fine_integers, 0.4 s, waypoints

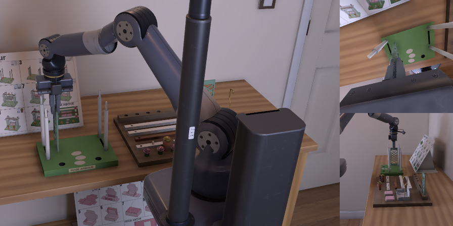R 530 362 184, 0 1 -100, 1 -100 -1, 5. Base. Camera -956 584 1021, 80 -34 -49, -35 -93 8
53017,36166,18432,-31365,-233,-9,479,0,0,0

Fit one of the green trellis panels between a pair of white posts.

52979,37607,18283,-31367,-237,-7,14,17,-9,4
